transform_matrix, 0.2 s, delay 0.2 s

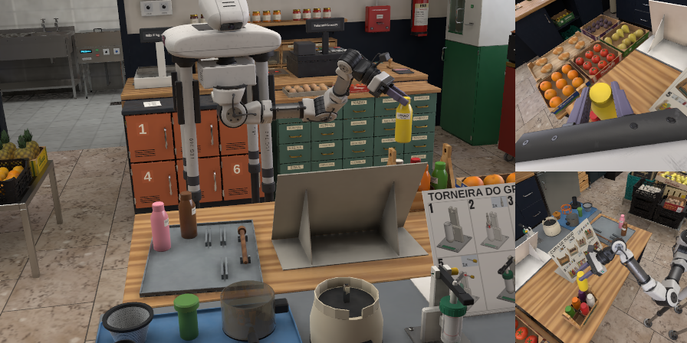R 673 501 369, 52 66 -54, 79 -62 1, 33. Base. Camera 2371 -331 776, -93 18 -33, 21 98 -4
matrix: 0.326 0.788 0.523 0.673 0.426 -0.616 0.662 0.501 0.844 0.007 -0.537 0.369; gripper: 0.033
base: 0.000 0.000 0.000

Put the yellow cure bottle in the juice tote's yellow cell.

matrix: 0.265 0.864 0.428 0.650 0.462 -0.503 0.730 0.592 0.846 0.004 -0.532 0.374; gripper: 0.000
